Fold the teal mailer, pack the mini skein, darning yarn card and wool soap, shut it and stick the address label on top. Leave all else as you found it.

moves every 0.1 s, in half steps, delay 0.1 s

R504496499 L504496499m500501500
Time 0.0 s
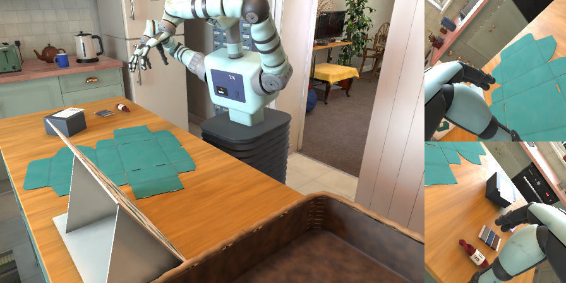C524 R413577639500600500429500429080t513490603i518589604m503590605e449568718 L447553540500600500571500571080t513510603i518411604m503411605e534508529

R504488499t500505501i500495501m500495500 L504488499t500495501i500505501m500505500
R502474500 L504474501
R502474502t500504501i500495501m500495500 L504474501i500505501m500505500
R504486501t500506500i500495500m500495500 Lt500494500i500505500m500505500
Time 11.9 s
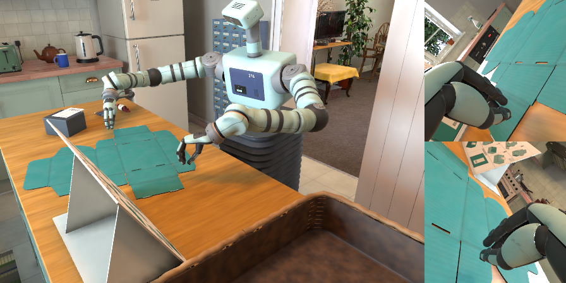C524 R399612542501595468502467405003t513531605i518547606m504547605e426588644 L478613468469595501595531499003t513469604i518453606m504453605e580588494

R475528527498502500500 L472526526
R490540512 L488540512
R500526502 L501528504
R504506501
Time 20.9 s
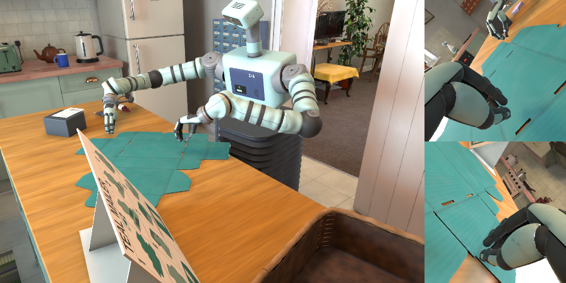C524 R396620548500595469503469405003t513531605i518547606m504548605e426592649 L472613508472596506594529481002t513468604i517453606m504453605e577594495

L511494398500486500500
L510500402500486502500
L511508410498488500500
L507528442498492500500
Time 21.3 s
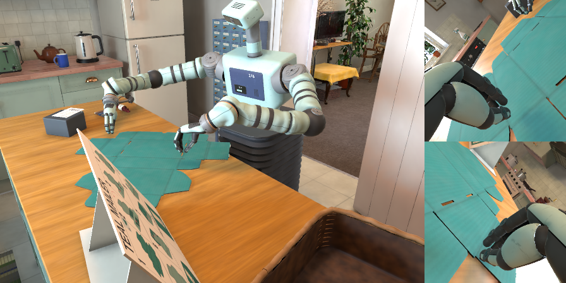C524 R396620548500595469503469405003t513531605i518547606m504548605e426592649 L474613485471596504595529490002t513468604i517453606m504453605e579593495

L504542477
L502530498
hold
L503498504
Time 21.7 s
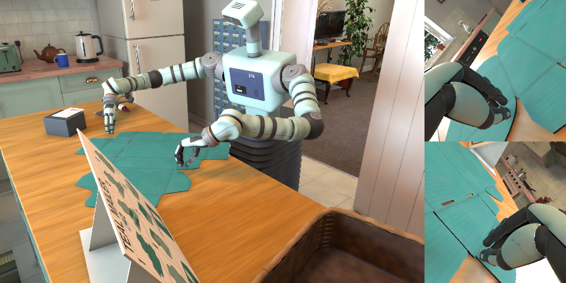C524 R396620548500595469503469405003t513531605i518547606m504548605e426592649 L475620477470596502595530493002t513468604i517453606m504453605e579596496

hold
R502498502 L502498502
R502508502 L500508502
R502516502 L500518502
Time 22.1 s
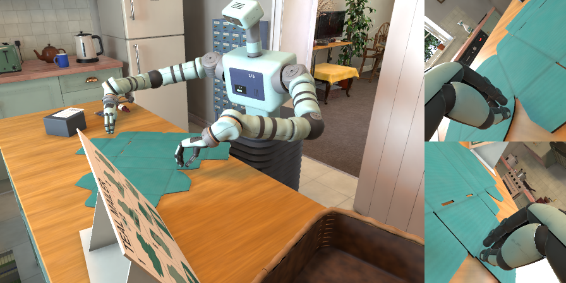C524 R396620548500595469503469405003t513531605i518547606m504548605e426592649 L475620477471596502595529493002t513468604i517453606m504453605e579596496

R502518502 L500518502
R502514500 L498512502
R507506495e500500490 L487506509500498500500
R510500490 L477502519
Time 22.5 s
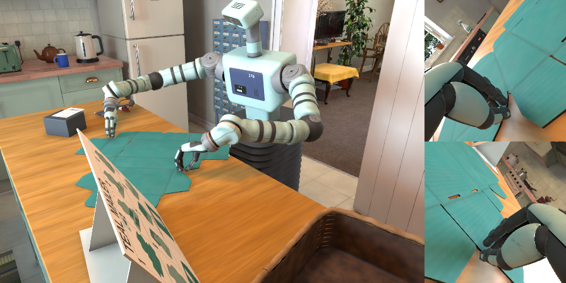C524 R396624548501595469503469405003t513531605i518547606m504548605e427594649 L475624477471596502595530493002t513468604i517453606m504453605e578598497

R499498494498502500500 L491500538500506498500
R486498501498504500500 L515498556499514496500
R480498500498506500500 L531496567500516498500t501501501
R478498494496506501500 L536498571500518500500
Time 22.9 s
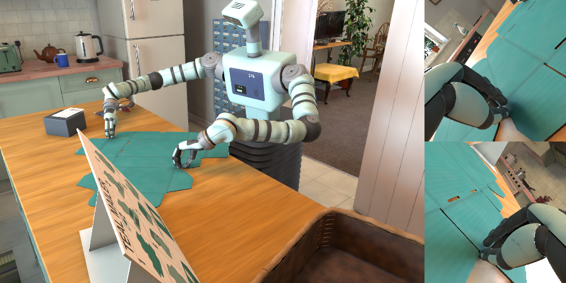C524 R396625547500595468502468405002t513532604i518547606m504548605e427594648 L473625485472596503595528489002t512467604i517453606m504453605e578599497

R481498487496508501500 L536498571502518500500t501502501
R484498483496508501500 L534498573502518500500
R488498478496508501500 L532498573502518500500
R491498473496508501500 L530498574500518500500
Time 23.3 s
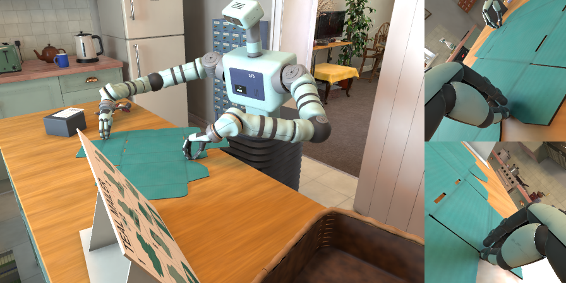C524 R391625544498594466497466406002t513532604i518547606m504548605e427594644 L481625501473596506593528476002t512468604i517453606m504453605e586600497

R494498469496508501500 L528498574500518500500
R500498465496510501500t499498501 L528498574502518500500t501502501
R503498465496510501500 L527498576502516500500
R507498462496508501500 L523498577502516500500t502502500
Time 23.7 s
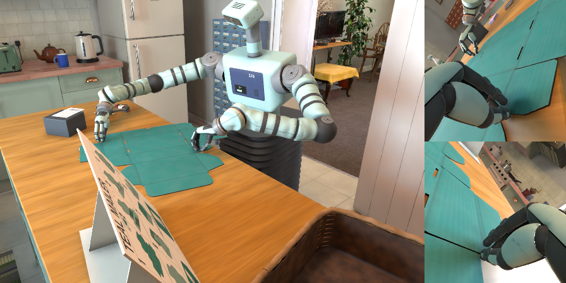C524 R389625537496593463491463408003t513532604i518547606m504548605e428595638 L487625517474596510589528464003t512468605i517453606m504453605e590600497

R512498457496506501500t500498500 L521500577502516498500t502502500
R516498454496506501500 L517500576500516498500
R524498453496506501500 L513498579500516500500
R529498452498506502500 L509498580502516500500
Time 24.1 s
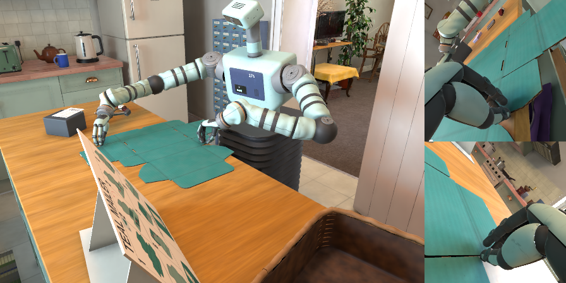C524 R391624528494592461486461409003t512531605i518547606m504548605e430594630 L491625534476596512585527454003t512468604i517453606m504453605e590601497

R535498449498506502500 L507498580502512500500
R541498447 L503500579500508500500e463526511
R549498446498502500500t502498501 L497500578500506502500
R553498447 L492500577
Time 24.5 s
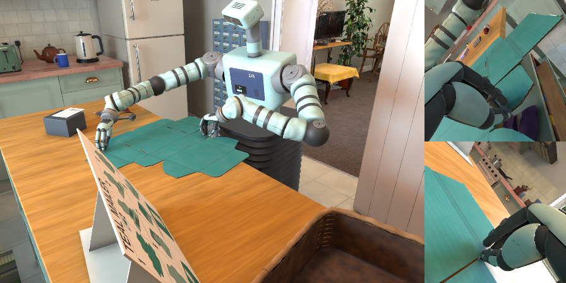C524 R398625516492591460483460410003t512532604i518547606m504548605e432594622 L493625551477596515580527447004t513470605i517453606m504453605e583605499

R557498448e518492456 L489500571500502500500t500499500
R562498450 L486498566
R564498453500498500500 L481498561t499499500
R567498455502496500500 L478498555
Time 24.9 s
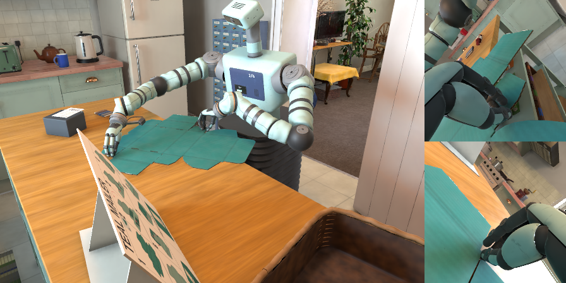C524 R410625504492591460483459410002t512532604i518547606m504548605e436592613 L490625567477596515579527445004t514469605i517453606m504453605e572610502

R569498458502494500500 L475498550
R572498462502494500500t502497501 L474496544
R573498466502494500500 L470496536
R573498468504492499500 L469498530
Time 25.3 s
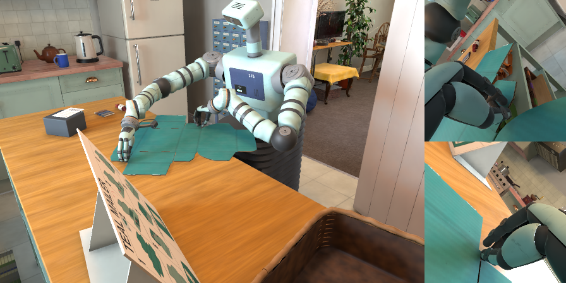C524 R425625494493592461486461409003t512532604i518547606m504548605e442592605 L484626578477596515579527445003t513469605i517453606m504453605e559612507

R574498470504492499500 L468498524t499499500
R574498472504492499500 L467498520
R570498474504490499500t502497500 L468498514
R563498480502490500500 L469498510
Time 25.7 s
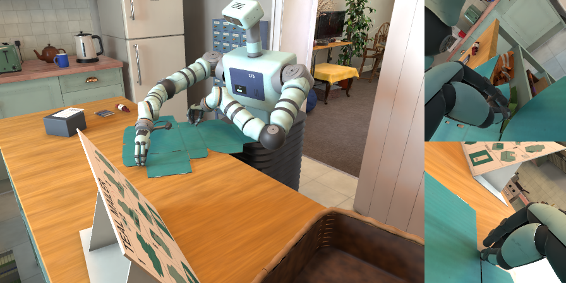C524 R441625487496593464491463407003t513532605i518547606m504548605e448591598 L477626584477596515579527445003t513468605i517453606m504453605e551612512

R556498485502492500500 L473498507
R553498488504494499500 L474498505m500499501
R547496491504494499500t501497501 L474498503
R543496492502494500500e517492484 L476498504e486504513
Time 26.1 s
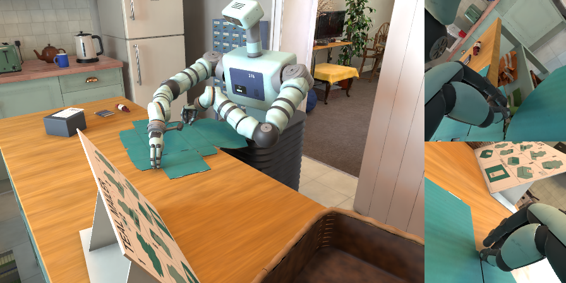C524 R453625483499594466497466406003t514531604i518547606m504548605e453591593 L470625585477596515579527445002t513468605i517453606m504453605e546611514

R525494493500496500500t500498501 L485494509
R509492496 L492488514t498501500
R502482498 L496478513t499501500
R500472500498502500500t499502500 L498470513t500501500
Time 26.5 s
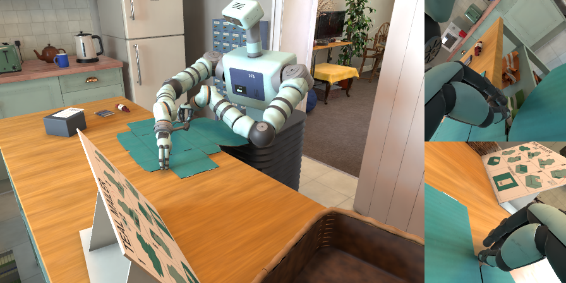C524 R459624481500594467500467406006t514529605i518547606m504548605e455589591 L466625586477596515579527445003t513468605i517453606m504453606e542611516

R500464502 L500464510t501500500
R500462502 L501464506
R502474502 L501476504
R502490502
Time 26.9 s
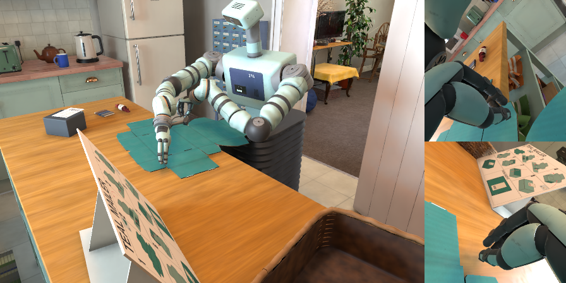C524 R459618480499594466499466406004t513531605i518547606m504548605e455586590 L466618588477596515579528445003t513469605i517453606m504453606e539606516

L502496502
hold
hold
hold
R501498506
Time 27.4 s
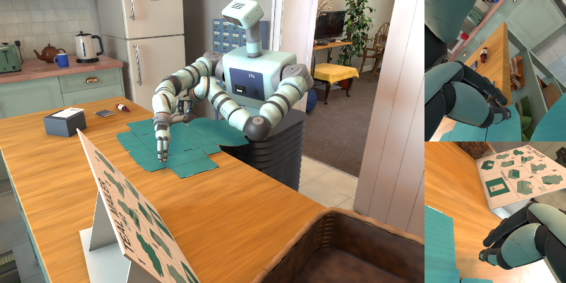C524 R459617480499594466499466406004t513531605i518547606m504548605e455585590 L466617588477596515579528445003t513469605i517453606m504453606e539606516

hold
hold
hold
R491486518502494502500t500496500i500505500m500505500 L505492483500494498500t500505500i500495500m500495500
R478474537507486503500t500490500i500511500m500510500 L511486459502486498500t500510500i500490500m500490500
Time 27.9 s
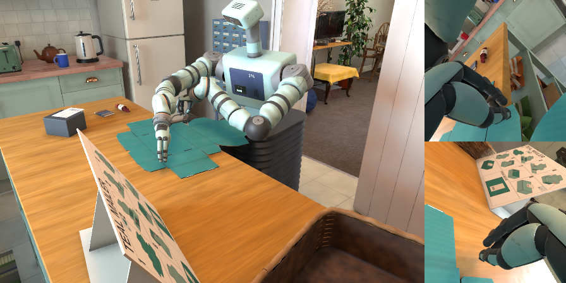C524 R458617480499594466499466406004t513531605i518547606m504548605e455586591 L466617588477596515579528445003t513469605i517453606m504453606e539606516

R465462551509480502500t500485500i500516500m500515500 L515478438502478498500t500515500i500484500m500485500
R455452564511474502500t500483500i500517500m500516500 L516474424499472496500t500517500i500483500m500484500
R450448571511470502500 L516472415499470494500
R450448571511470502500t500493499 L518470413499470494500
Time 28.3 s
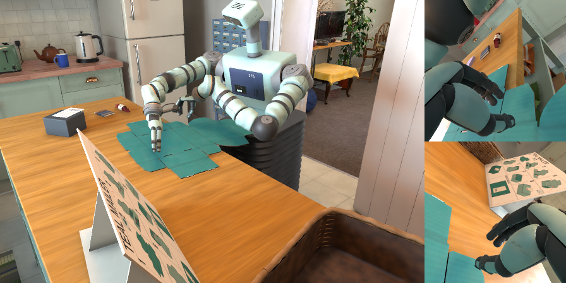C524 R451610490502596472513472405030t513518605i518561606m504561605e446583597 L468613575477597512587526459030t513481605i518439606m504439606e545602509

R448446571513470504500 L520470413499470494500e545474467
R448446571513470504500m500501500 L520470413499468494500
R450446571511470504500t500499500 L516470413499468494500
R449446573513470504500 L512470412499468494500
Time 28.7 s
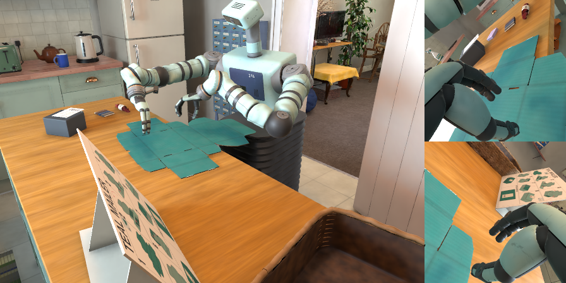C524 R439599506504598481535481408043t513512604i518568606m504567605e440578604 L472607555479597507596522480043t513489605i518432606m504433606e556595501

R452448568513470502500 L510468415499470494500
R457454561511474502500 L507468417499470496500
R469464549509480502500 L505470422499466496500
R480474534507486503500 L503470428499466494500
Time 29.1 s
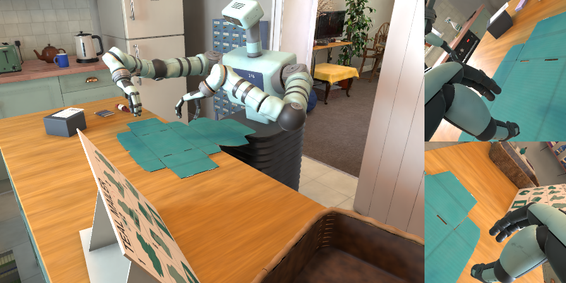C524 R428589520505599489555488417044t513511604i518568606m504567605e438570606 L475601536482598503598518503043t513489605i518432606m504433606e564587496

R491486518 L499468431499466494500
R500494508 L497470431499466494500
L497470429499466494500
L495468430499466494500
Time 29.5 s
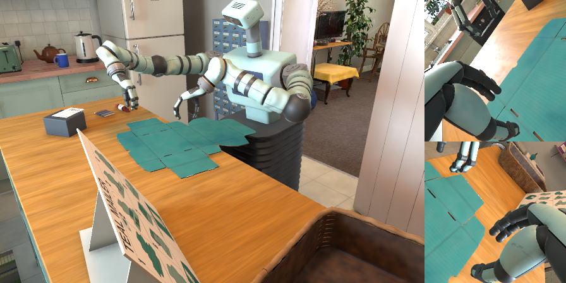C524 R425586524505600493560491420044t513511604i518568606m504567605e439567606 L475595519486599498595514529043t513489605i518432606m504433606e566579495

L495468432499466494500
L494470434499468496500
L494474446499474496500
L497480462499480496500
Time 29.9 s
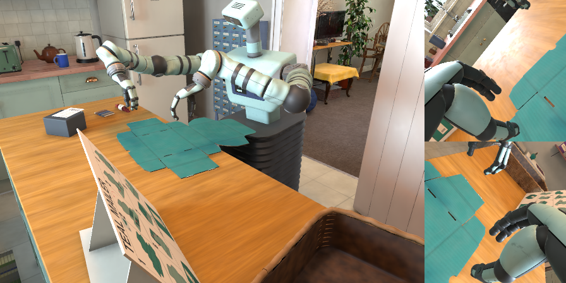C524 R425586524505600493560491420044t513511604i518568606m504567605e439567606 L473589503491600496585510552043t513489605i518432606m504433606e564572495

L501488482498488498500
L501492496
hold
hold
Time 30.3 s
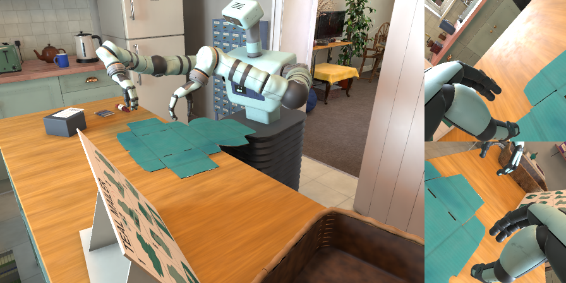C524 R425586524505600493560491420044t513511604i518568606m504567605e439567606 L473586498493600495579508560043t513489605i518432606m504433606e563569496

hold
hold
L501498504
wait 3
B500502500
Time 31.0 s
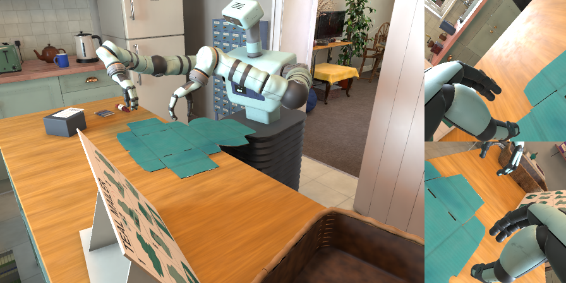C524 R425586524505600493560491420044t513511604i518568606m504567605e439567606 L473586498493600495580509560043t513489605i518432606m504433606e563569496

B501506501
B503513503
B504521504
R507498495 B505527505
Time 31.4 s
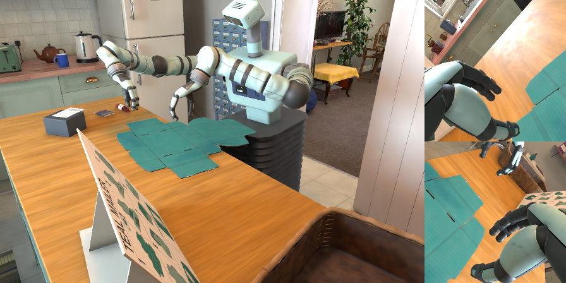C524 R427586522505600492560491421044t513511604i518568606m504567605e440567603 L474586496494600494579509560043t513489605i518432606m504433606e565569493

B507533507
B509540508
B509546508
B510550510
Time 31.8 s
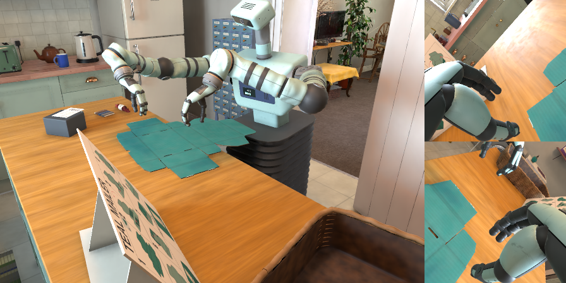C524 R437586507505600493562491422044t513511604i518568606m504567605e449567588 L486586482493600494578509562043t513489605i518432606m504433606e576569481

B511555511
B512559512
B513563512
B513566513
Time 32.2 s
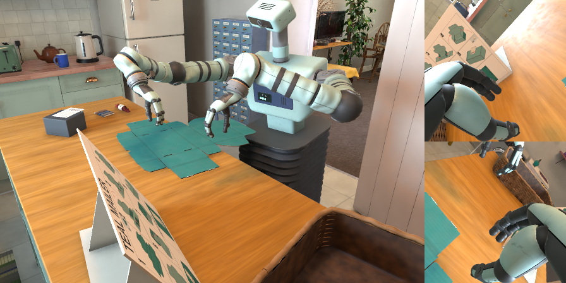C524 R455586483505600493564491424044t513511604i518568606m504567605e464567565 L504586459494600494576509564043t513489605i518432606m504433606e595569462

B513567513
B514568513
B514570514
B514570514
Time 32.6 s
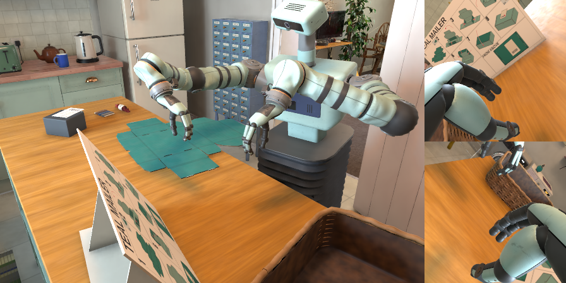C524 R479586454505600493567491426044t513511604i518568606m504567605e484567536 L529586432494600494573509567043t513489605i518432606m504433606e618569439

B514569513
B513567513
B512565513
B512562512
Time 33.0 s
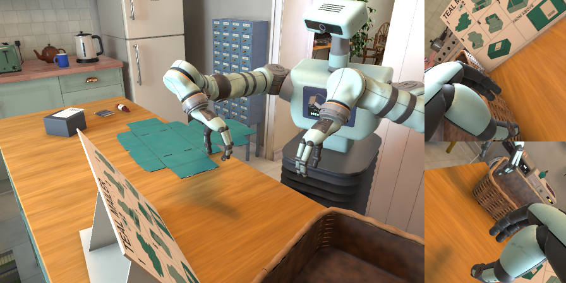C524 R504586425505600494570492429044t513511604i518568606m504567605e506567508 L555586405494600494571509570043t513489605i518432606m504433606e644569416

B512559511
B511555511
B510550510
B509545509
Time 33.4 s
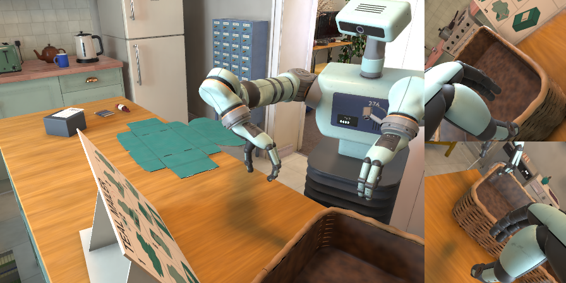C524 R527586401506600494573492432044t513511604i518568606m504567605e526567484 L578586383494600494568509573043t513489605i518432606m504433606e667569397

B508539508
B507533506
B506527505
B504520504
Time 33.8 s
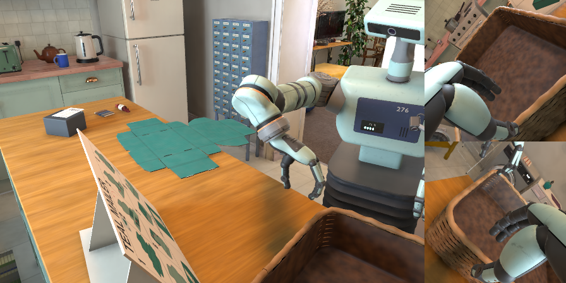C524 R543586385506600494574492434044t513511604i518568606m504567605e539567468 L595586368494600493566509574043t513489605i518432606m504433606e683569385

B503513503
B502506501
hold
hold
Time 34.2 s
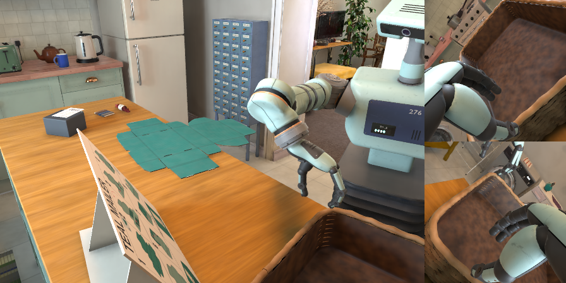C524 R548586379506600494575492434044t513511604i518568606m504567605e544567463 L601586363494600493566509575043t513489605i518432606m504433606e688569380

hold
hold
hold
R499520496 L497520496
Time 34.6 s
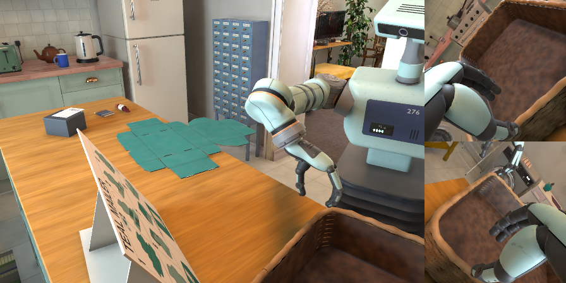C524 R548586380506600494575491434044t513511604i518568606m504567605e544567463 L600586364495600493566509575043t513489605i518432606m504433606e688569380

R494542491 L491542494
R494548489 L490546492
R499542492500500500500 L493542495
R500536500 L498536500
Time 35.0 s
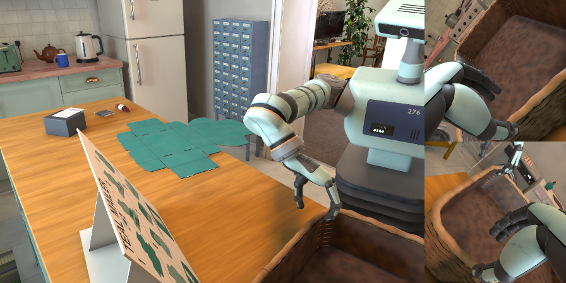C524 R547594378506600494575491434044t513511604i518568606m504567605e546570461 L598594362495600493566508575044t513489605i518432606m504433606e688574380

R503532504500500500500 L502534502
R503532506 L503532504
R503530506 L501528504
R501516504 L500516502
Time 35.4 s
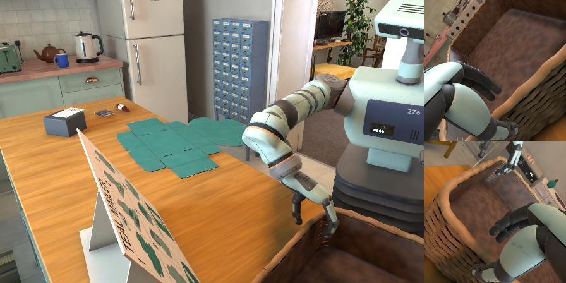C524 R546602377506600494575492434044t513511604i518568606m504567605e546575461 L598602362495600493566509575044t513489605i518432606m504433606e689578380

hold
hold
L501496504
Rt500503500i500497500m500497500 Lt500496500i500503500m500504500
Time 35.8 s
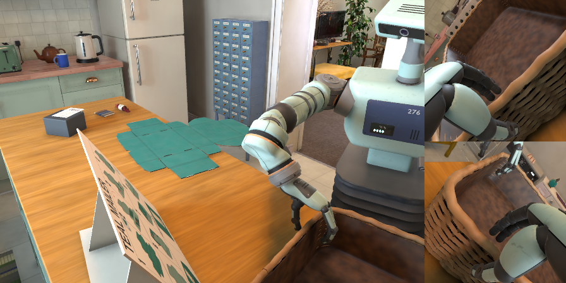C524 R546605377506600494575491434044t513511604i518568606m504567605e546576461 L598605361495600493566509575044t513489605i518432606m504433606e689580380

Rt500505500i500495500m500495500 Lt500494500i500505500m500506500
Rt500505500i500495500 Li500505500
Rt500505500i500494500m500495500 Lt500495500i500506500m500506500
Rt500504500i500494500m500495500 Lt500495500i500506500m500506500
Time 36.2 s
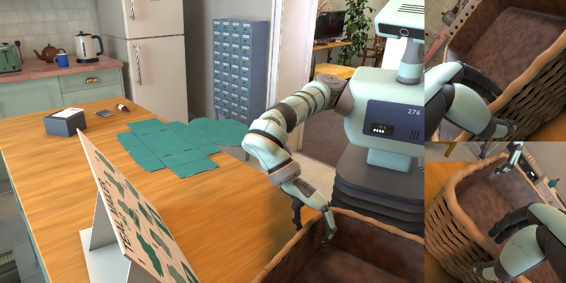C524 R546605377506600494575491434037t513514604i518564606m504564605e546576461 L598605362495600493566509575035t513484605i517436606m504438606e689580380

Rt500504500i500494500m500495500 Lt500495500i500507500m500506500
Rt500504500i500493500m500495500 Lt500495500i500507500m500506500
Rt500504500i500493500m500495500 Lt500495500i500507500m500506500
Rt500504500i500493500m500495500 Lt500495500i500507500m500506500
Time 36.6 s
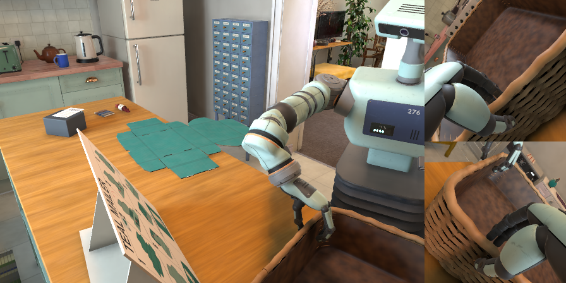C524 R546605377506600494575491434026t513519605i518557606m504558605e546576461 L598605362494600493566509575023t513479605i517444606m504444606e689580380

Rt500504500i500493500m500495500 Lt500495499i500507499m500506499
Rt500505500i500493500m500495500 Lt500494499i500507499m500506499
Rt500505500i500493499m500495500 Lt500495500i500502500m500501500
Rt500505500i500493499m500495500
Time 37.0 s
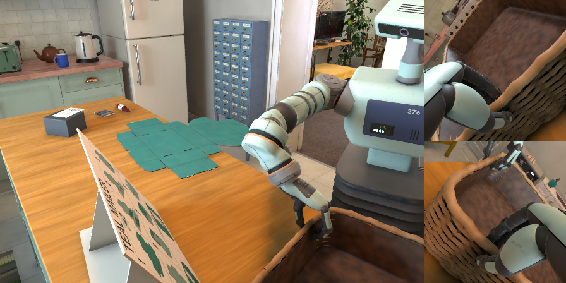C524 R546605377506600494575491434015t513523605i518549606m504552605e546576461 L598605362495600493566509575010t513474604i518451606m504450606e689580380

Rt500505500m500495500 Lt500496501m500499500
Rt499500500i500499500m500495500 Lt500497499i500504499m500503499
Rm500495500 Lt501489496i500510497m500506498
Rt500506499i500496499m500499500 Lt502482492i499515494m500508497
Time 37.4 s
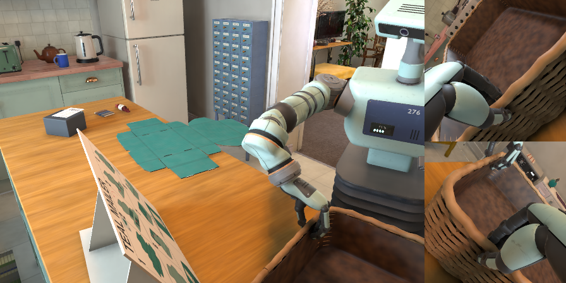C524 R546605377506600494575491434007t513526605i518545606m504546605e546576461 L598605362494600493566509575007t513470605i518451606m504451606e689580380

Rt501515496i499491497m500498498 Lt502480491i499515493m500508496
Rt502523492i499486494m500496497 Lt502479491i499516493m500508496
Rt502524491i498485493m500494496
Ri498484493m500493497 Lm501507497
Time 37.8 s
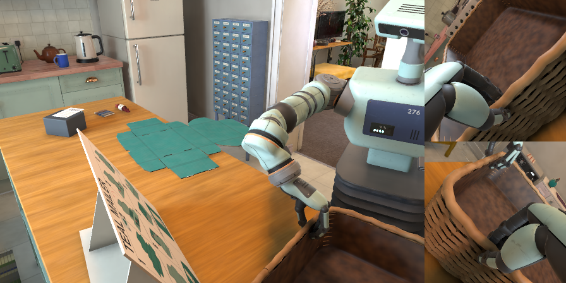C524 R546605377506600494575492434004t513527605i519544606m504545605e546576461 L598605362495600493566509575003t513470604i520454605m503453605e689580380

Rt502524490
Ri495485493m501495498
hold
hold
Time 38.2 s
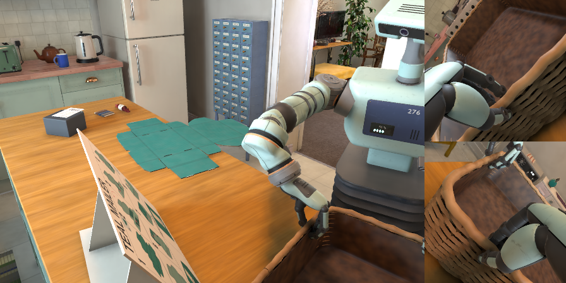C524 R546605377506600494575492434003t513528605i517543606m504544605e546576461 L598605362495600493565509575003t514471605i524455605m504454605e689580380

R503496516500504500500 L498496509500506502500t502478491i492515493
R501496528500506500500 L494496513500508502500
R500496533500508500500 L493496516500508500500
R498496535500508500500 L493496516500508500500
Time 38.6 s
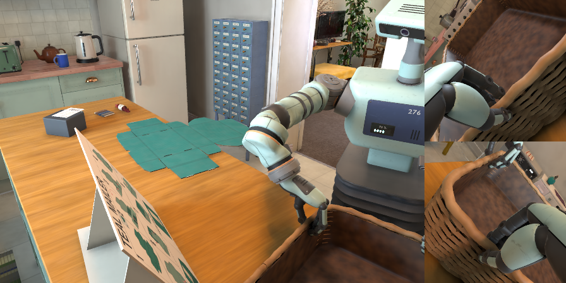C524 R546605380506600494572492432003t513528605i519544606m504545605e542578465 L597605363494600494568509573003t513471605i521455605m504454605e689580380

R498496535500508498500 L491496516500510500500
R500498533500508498500 L492496514500510500500
R500496531500508500500 L492496514500508500500t504477490m500505498
R500496531500508500500 L492496514498508500500
